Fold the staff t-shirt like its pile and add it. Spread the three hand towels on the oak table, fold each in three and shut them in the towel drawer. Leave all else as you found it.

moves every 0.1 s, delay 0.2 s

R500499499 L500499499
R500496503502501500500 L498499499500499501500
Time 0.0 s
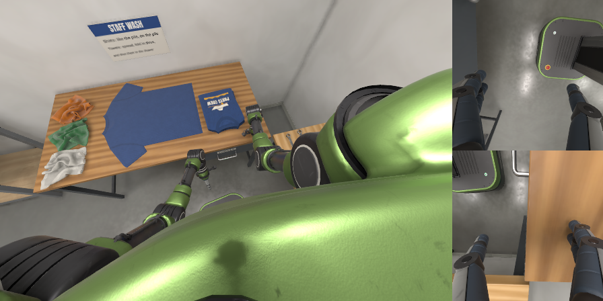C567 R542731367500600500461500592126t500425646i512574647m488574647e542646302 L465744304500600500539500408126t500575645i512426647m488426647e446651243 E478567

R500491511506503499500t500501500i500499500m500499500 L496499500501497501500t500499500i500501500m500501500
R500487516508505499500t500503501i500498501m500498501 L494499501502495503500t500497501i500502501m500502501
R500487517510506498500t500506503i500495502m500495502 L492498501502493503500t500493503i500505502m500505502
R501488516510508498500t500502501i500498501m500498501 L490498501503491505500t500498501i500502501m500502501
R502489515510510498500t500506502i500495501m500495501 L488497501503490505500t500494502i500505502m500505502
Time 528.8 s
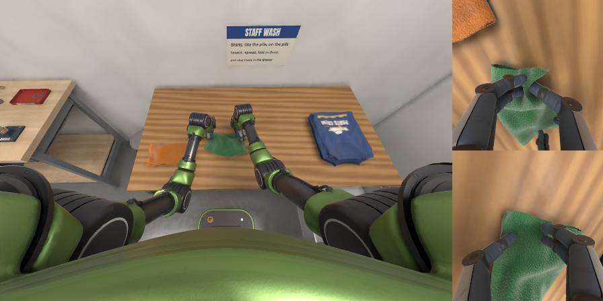C563 R519703379514595473545470416040t500472645i512529647m488529646e541639296 L474694375500600500538500592002t500509641i512491644m488488644e450649275 E500563

R501501515 L499499515
R501501515501500501500t500494501 L500499515
R501501515t500493501 L500499515
R502502515501500501500 L500499515
R502502514t500493501 L500499515
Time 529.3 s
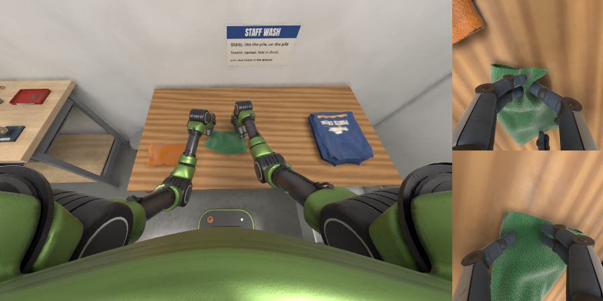C563 R519703385514596474546471416041t500471645i512529647m488529646e540635301 L473694381500600500538500592002t500509641i512491644m488488645e451647280 E500563

R502502513 L499499514
R502502510 L499499511
R501502508 L500499509
Rt500493502
R501502501
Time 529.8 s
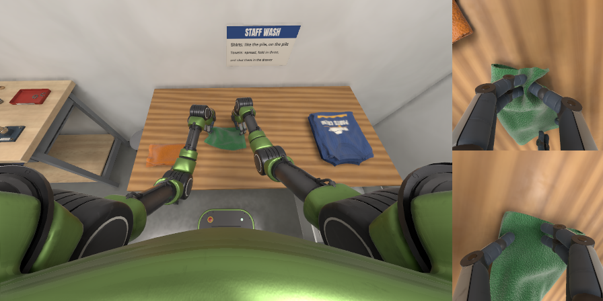C563 R519703391513596475546472416042t500470645i512529647m488529646e540631307 L473694387500600500538500592002t500509641i512491644m488488645e451644286 E500563

hold
R501502499500500500500
hold
hold
hold
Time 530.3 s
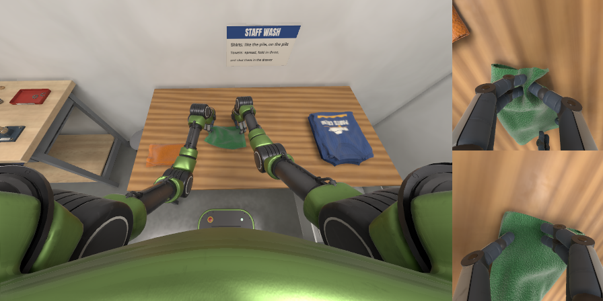C563 R519703393513596476546473416043t500469646i512529647m488529646e540629308 L473694388500600500538500592002t500509641i512491644m488488645e451644287 E500563

hold
hold
hold
Rt500494501
hold
hold
hold
hold
hold
hold
hold
Rt500494500
hold
hold
Rt500495501
hold
hold
hold
hold
hold
hold
hold
Rt500496502
hold
hold
hold
hold
hold
Rt500495500
hold
hold
hold
hold
hold
hold
hold
hold
Rt500496501
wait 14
R501502498501501500500 L500500500
L500500501
R501503499503501501500 L500499502
R501503500504501502500 L500499503
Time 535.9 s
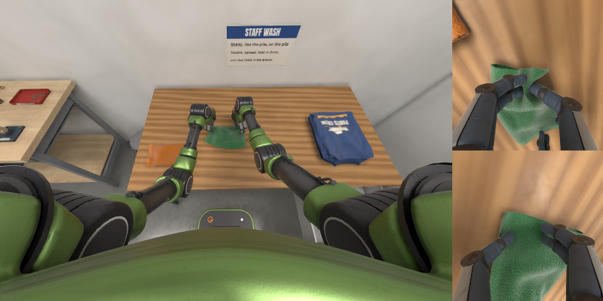C563 R519703393512596477546474415043t500469645i512529647m488529646e540630308 L473694388500600500538500592002t500509641i512491644m488488645e451644287 E500563

R501504501505501503500 L500499504
R500504502506501503500 L500500505
R500504502506501503500 L500500505
R501504502506501503500 L500499505
R501504502506501503500 L500499505
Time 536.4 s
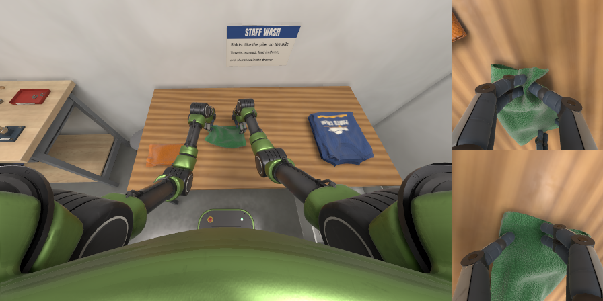C563 R519704394509598483546481413042t500470645i512529647m488529646e541633305 L473694390500600500538500592002t500509641i512491644m488488645e451643288 E500563

R501504502507501503500 L500499506
R501504502507501503500 L500499505
R501504502507501503500 L500500505
R501504501506501503500 L500500504
R501504501505501503500 L500499505
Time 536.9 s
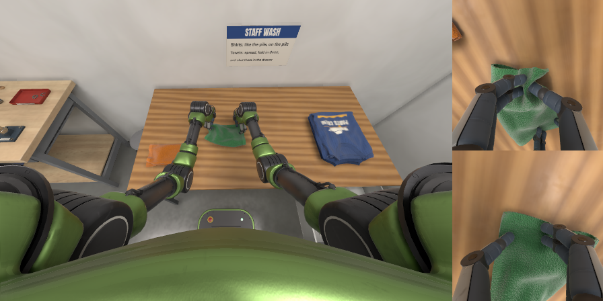C563 R519704396504600493545492411043t500469646i512529647m488529646e543636300 L473694393500600500538500592002t500509641i512491644m488488645e452642291 E500563

R500505501504501502500m500500501 L500499504
R500505501504500502500m500499501 L500499503
R500505500503500501500t500499500
Rt500503499i500498499
R501505499t500507498i500495499m500495500
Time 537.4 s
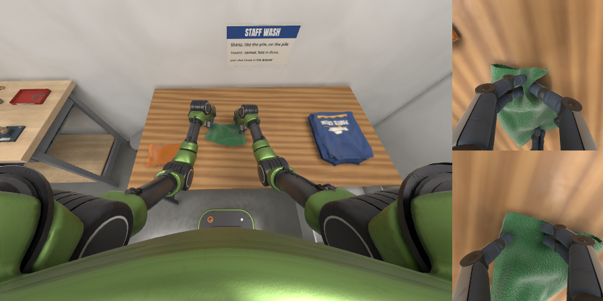C563 R519705397500600499545499411047t500467646i512529647m488532646e544638298 L473694395500600500538500592002t500509641i512491644m488488645e452640293 E500563

Rt500511497i500493498m500493499 L500500500
Ri500494499m500492499
Rt500504499i500497500m500494500
Rt500500501
Ri500500501
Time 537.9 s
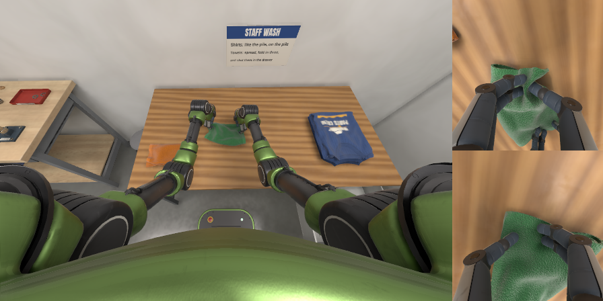C563 R519705397500600499545499410033t500477643i512523645m488529645e544638297 L473694395500600500538500592002t500509641i512491644m488488645e452640293 E500563

R499503500t500498501i500502501m500498501
R499501501t500496501i500504501m500499502
R498499503t500491501i500509501m500504502
R498498503t500491501
R499499503500500500500i500506500m500503501
R499500501499500499500
R500500500497500498500
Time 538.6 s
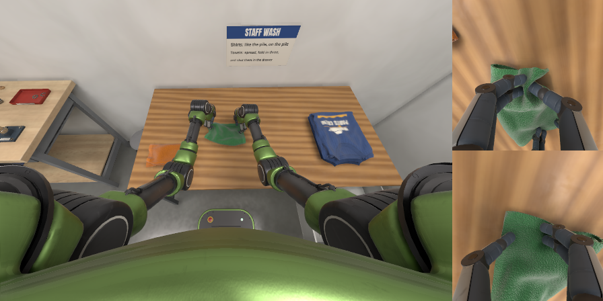C563 R519704398500600499545499411044t500469645i512530647m488532646e544638298 L473694395500600500538500592002t500509641i512491644m488488645e452640293 E500563

R500501499497500498500
R500501499496500498500
R500501499497500498500
R500501499496500498500
R500502499497500498500
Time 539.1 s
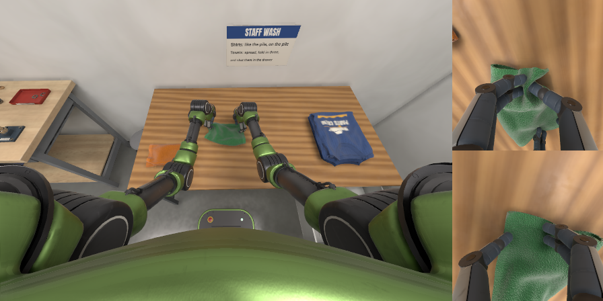C563 R519704398502600495545495411049t500467645i512532646m488533647e543636301 L473694394500600500538500592002t500509641i512491644m488488645e452640292 E500563

R500502499497500499500m500499500
R500502499498500499500
hold
hold
hold
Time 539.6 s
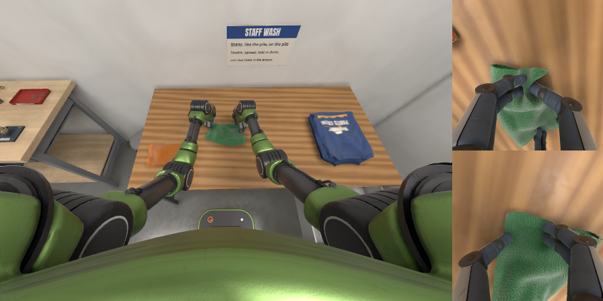C563 R518704398504600491544490411049t500467645i512532646m488533647e542633304 L473694394500600500538500592002t500509641i512491644m488488645e452640293 E500563

R501503498
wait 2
Rt500499501m500498501
hold
Rm500498500
Rt500498501
hold
R501503498500500500500
R501503497501500501500t500501500i500499500m500498500
Rt500505499i500497500m500496499
R501503496t500510498i500493499m500492499
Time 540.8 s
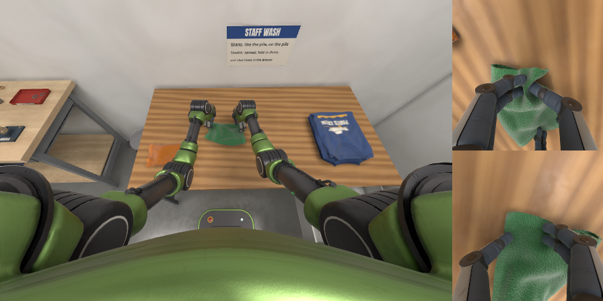C563 R518704399504600491544490411048t500467646i512532646m488532647e542633304 L473694395500600500538500592002t500509641i512491644m488488645e452640293 E500563

R502503496499500499500t500516495i500488497m500487497
R502502495t500522493i500483496m500481496
Rt500516495
R501501496t500507499i500492499m500490499
R501500497499500499500t500499503i500498501m500497501
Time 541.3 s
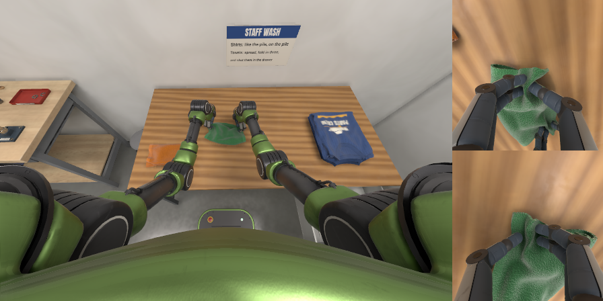C563 R519705397504600491544490411014t500487640i512518643m488519644e542634303 L473694394500600500538500592002t500509641i512491644m488488645e452640293 E500563

R502500496t500497503
Rt500495503i500503502m500503502
R502501496499500499500t500492503i500505502m500506503
Rt500491503i500507502m500509503
R502501496498500499500t500494502i500503501m500507503
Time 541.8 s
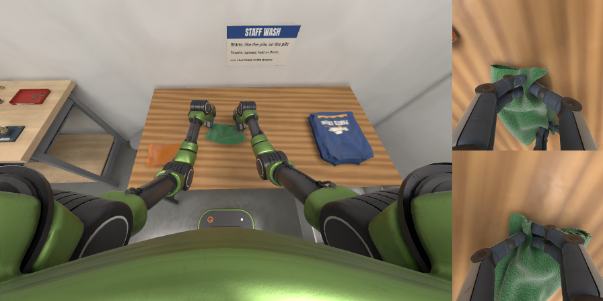C563 R519705396505599490544489411011t500486643i512515645m488513643e542634302 L473694394500600500538500592002t500509641i512491644m488488644e452640292 E500563

R502501496t500495502i500501501m500506503
R502502496498500499500t500497501i500501500
R502502496498500499500t500506499i500495499m500497500
R502502495497500499500t500514495i500489497m500490497
R502502495497500499500t500522490i500483494m500484494
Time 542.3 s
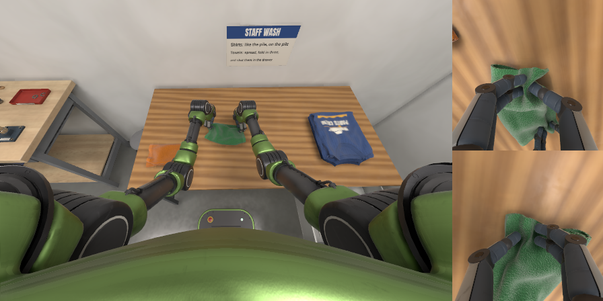C563 R520705396506599488544487411021t500480645i512520646m488518646e542634303 L473694394500600500538500592002t500509641i512491644m488488644e452640293 E500563

R501501496497500499500t500520490i500484493m500483493
R501501497498500499500t500514493i500488495
R501500497498500499500t500512495i500489496m500488496
R501500498499500499500t500511496i500490497m500489497
Rt500510496i500491497m500490497
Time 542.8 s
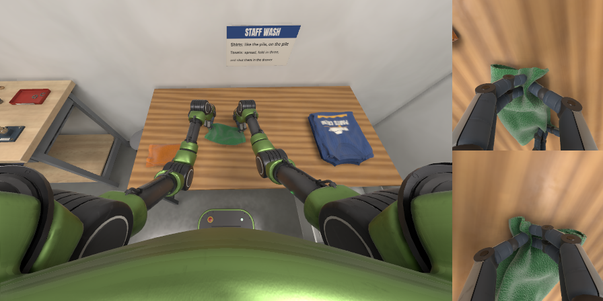C563 R520705394507598484544482412000t500493641i512510644m488510643e542633304 L473694394500600500538500592002t500509641i512491644m488488645e452640292 E500563

Rm500491497
Rt500511495i500490496m500490496
Rt500512495i500489496m500489496
Rt500514493i500488495m500487495
Rt500516492i500486494m500486494
hold
hold
Rm500485494
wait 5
R501499498501500500500 L500496498500501500500
R501496498502500501500 L499493497
R501493497504501502500 L499489496501502500500
R501490497505501502500t500517491 L499487495501503500500
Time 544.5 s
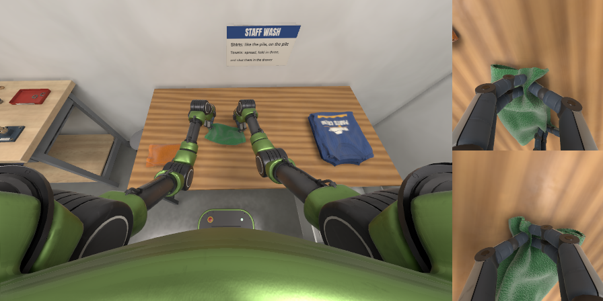C563 R520705394508598483544482412000t500492642i512510645m488509644e542633304 L473694394500600500539500592002t500509641i512491644m488488645e452640292 E500563

R501487497506501503500 L499483494501503500500
R501483498507500503500 L499480493501503500500
R502481497508500504500 L499478492501503500500i500513495
R502477496509500504500 L499476491502503500500
R502474495508500503500 L499473490502503500500t500484492
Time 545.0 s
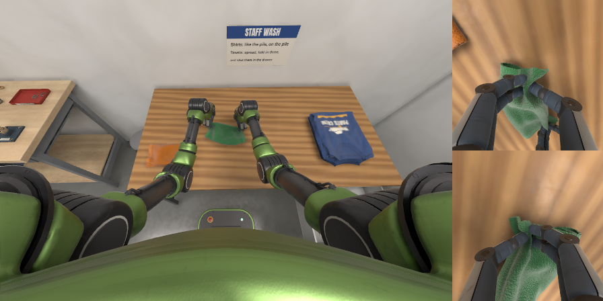C563 R521701394505599490544489411000t500492642i512509645m488509645e543637299 L473688393500600501542499591002t500509641i512491644m488488644e451641291 E500563

R502470494507499502500 L499471488503504501500m500515494
R502465492505498501500 L499470487503504501500
R502462490504497501500 L499470485503504500500
R502461488503496500500i500486494 L499471484502504500500t500483492
R502461487503496500500 L499471482502503500500
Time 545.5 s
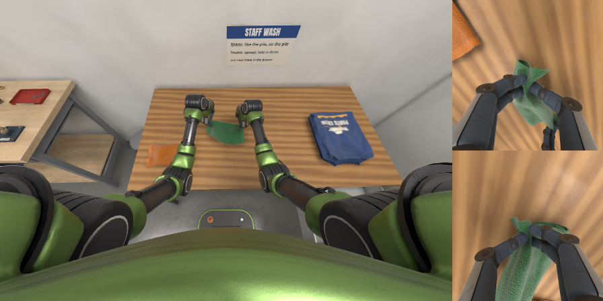C563 R521690393500600501545501411000t500492642i512509645m488509645e545642291 L472677389500600505546496589002t500509642i512491644m488489645e451643287 E500563

R502462486503496500500 L500471481503503500500
R502463484503496500500 L500472479503503500500i500514494
R501465481503496500500 L500472477503504501500t500483491
R501465479503496500500 L500473476503504501500
R500467476503496499500 L500474475503504501500
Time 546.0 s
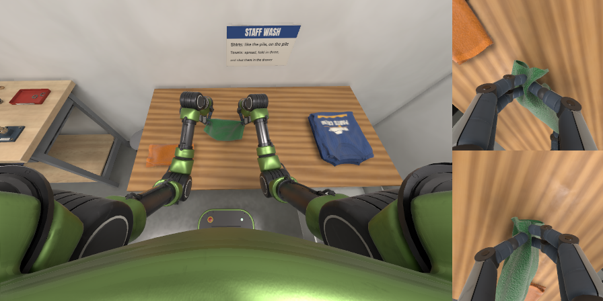C563 R522674388500600506550505413000t500492642i512509645m488509645e546644287 L472666382500600509550492586002t500509642i512491644m488489645e450645283 E500563

R500468473503496499500 L500475475502504500500m500515494
R500469471503496499500 L500476474502504500500
R500470470503496500500 L500477473502503500500
R500471469503496500500 L500478473503503500500t500482491
R501473468503496500500 L499480473503503501500m500515493
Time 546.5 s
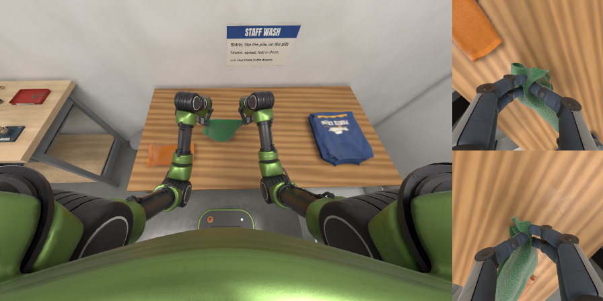C563 R522661378500599511554509417000t500492642i512509645m488509645e547647282 L472655372500599513555489583002t500509642i512491644m488489645e450648278 E500563

R501475468503496499500 L499481472503504501500
R501477468503495499500 L500482472502504501500
R500478467503495499500 L500483471502504501500
R500479466503495499500 L500484470503504501500
R500481465503496499500 L500485469503504501500
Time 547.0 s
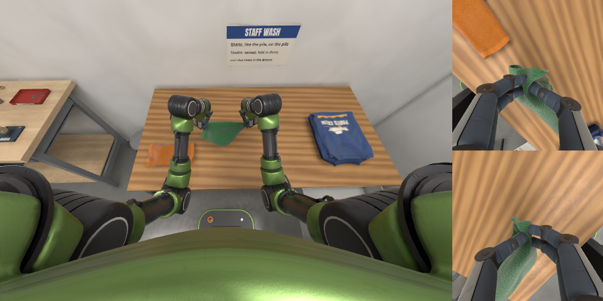C563 R523650366500599516559513421000t500492642i512509645m488509645e548649276 L472647361499599517559486579002t500509642i512491644m488490645e449650273 E500563

R500482465503496499500 L500486469503504500500
R500484466502496499500 L500487471502504500500
R500486468502496499500t500518491 L500488473502503500500
R500488471502496500500 L500490475501503501500
R500490473502497500500 L500492477501503501500
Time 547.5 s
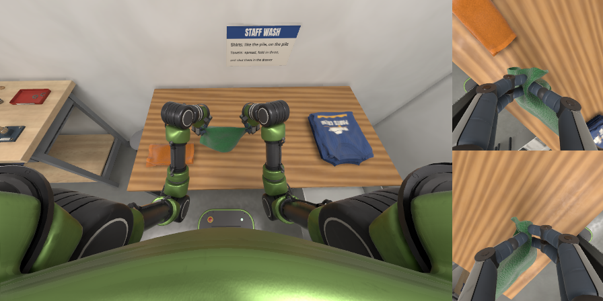C563 R523642352500598521565516425000t500492642i512509644m488508644e549651268 L472641350500598521564484575001t500509642i512491644m488490645e448651266 E500563

R500492476502497500500m500485493 L500493479
R500493479i500486493 L500495481501502500500
R500495482501498499500 L500495485501502500500
R500496486 L500496488
R500497491 L500498492
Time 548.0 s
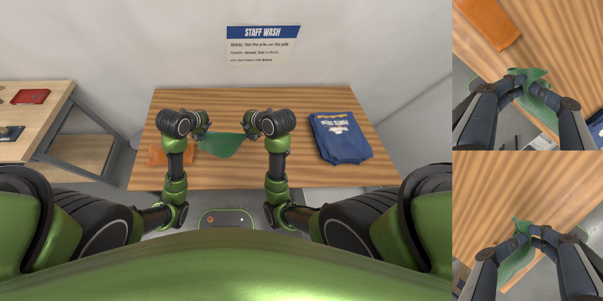C563 R523638342499597523568518429000t500492642i512509645m488508645e550653262 L472638341500597523566483573001t500509642i512491644m488490645e448652261 E500563

R500498495
hold
hold
L500499499501500500500
hold
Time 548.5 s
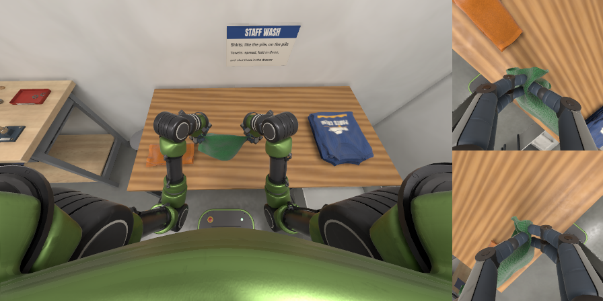C563 R523637338500597524569517430000t500492642i512509645m488508645e550653260 L472637338500597524567483572001t500509642i512491644m488490645e447653259 E500563

hold
hold
hold
B498500500
B489498501
B476497502
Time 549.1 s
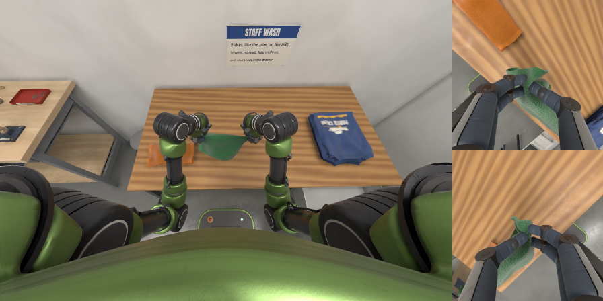C563 R523637338500597524569517430000t500492642i512509645m488508645e550653261 L472637338500597524567482572001t500509642i512491644m488490645e447653259 E500563

B463495503
B453494503
B444492504
B439492505
B438491505
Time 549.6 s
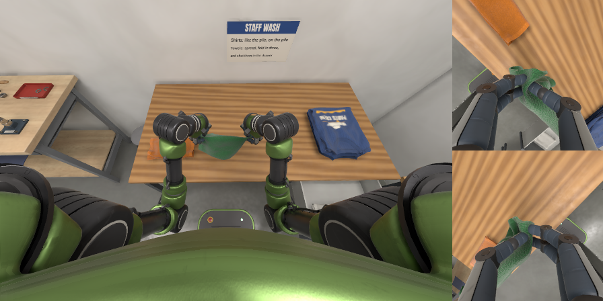C563 R523637337500597524569517429000t500492642i512509645m488508645e551653258 L473637336500597524567482572001t500509642i512491644m488490645e448653257 E500563

B439492505
B443492504
B450493504
B460494503
B471496503
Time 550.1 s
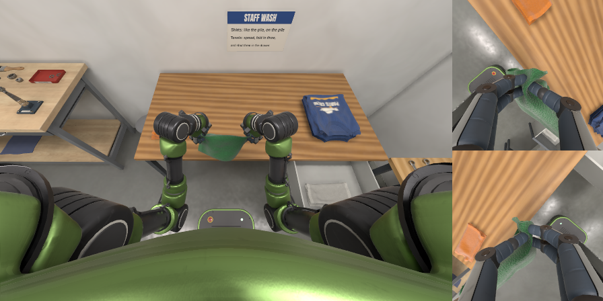C563 R523637339500597524569517430000t500492642i512509645m488508645e550653261 L472637338500597524567482572001t500509642i512491644m488490645e447653260 E500563

B484498501
hold
hold
hold
hold
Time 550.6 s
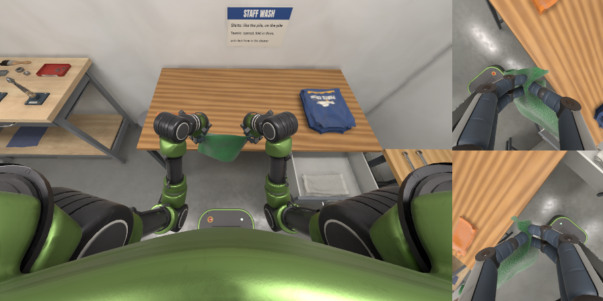C563 R523636339500597524569518430000t500492642i512509645m488508645e550653262 L472636339500597525567482572001t500509642i512491644m488490645e447653261 E500563

hold
hold
hold
hold
hold
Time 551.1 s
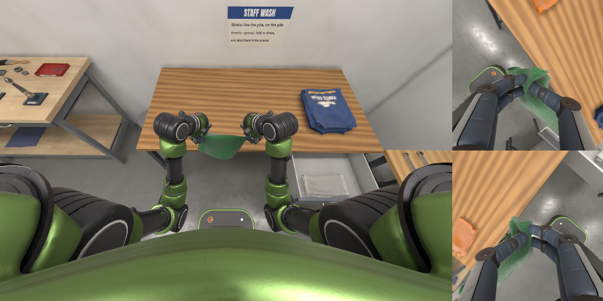C563 R523637338500597524569518430000t500492642i512509645m488508645e550653261 L472637338500597524567482572001t500509642i512491644m488490645e447653259 E500563

hold
hold
hold
hold
hold
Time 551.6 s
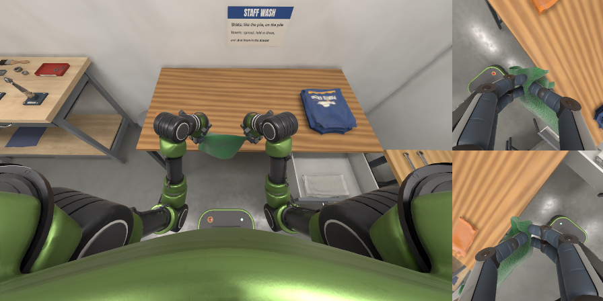C563 R523637338500597524569517430000t500492642i512509645m488508645e550653260 L472637338500597524567482572001t500509642i512491644m488490645e447653259 E500563

hold
hold
hold
hold
hold
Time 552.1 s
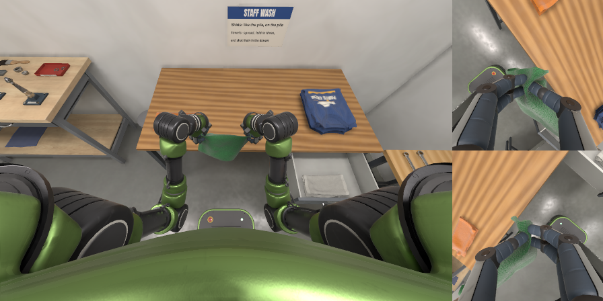C563 R523637338500597524569517430000t500492642i512509645m488508645e550653261 L472637338500597524567482572001t500509642i512491644m488490645e447653259 E500563

hold
hold
hold
hold
hold
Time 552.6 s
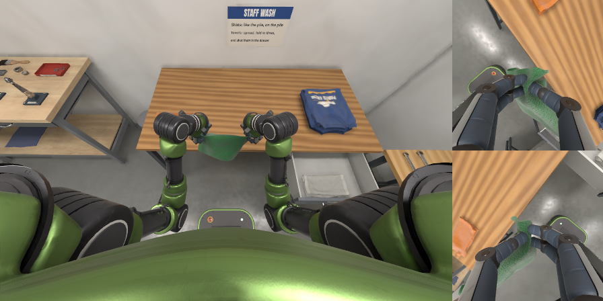C563 R523637338500597524569517430000t500492642i512509645m488508645e550653261 L472637338500597524567482572001t500509642i512491644m488490645e447653259 E500563

R500503499 L500503499
R500506498 L500506498
R500511498499500500500 L500511498499500500500
R500513497 L500513498
R500517498 L500517498
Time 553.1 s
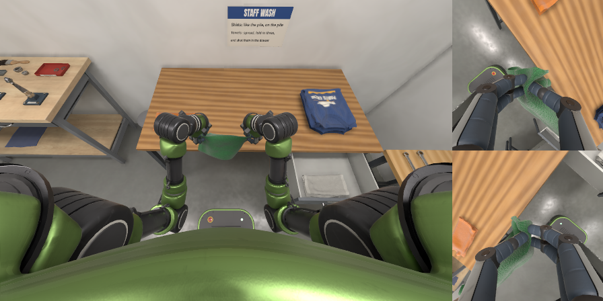C563 R523638338500597524569517430000t500492642i512509645m488508645e550653260 L472638338500597524567482572001t500509642i512491644m488490645e447653258 E500563

R500520498499501500500 L500520498499500500500
R500523498499501500500 L500523498499499500500
R500525498498501500500 L500526498498499500500
R500528498 L500529498
R500531498498501500500 L500531498498500500500
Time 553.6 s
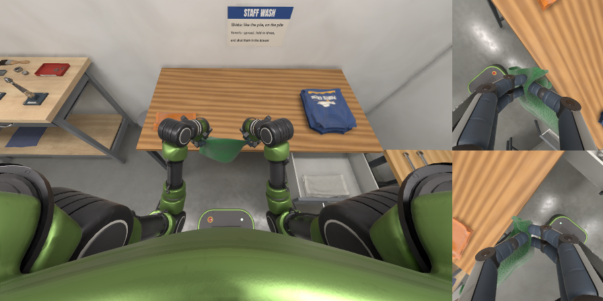C563 R523645338500598522568516429000t500492642i512509645m488508645e552654254 L472645337500597523567483572001t500509642i512491644m488490645e446654252 E500563

R500534498498501501500 L500533499498499499500
R500535499498501501500 L500535499498499499500
R500536500497501501500 L500537501497498499500
R500537502497502500500 L500538502497498500500
R500538504497502500500 L500538504497498500500
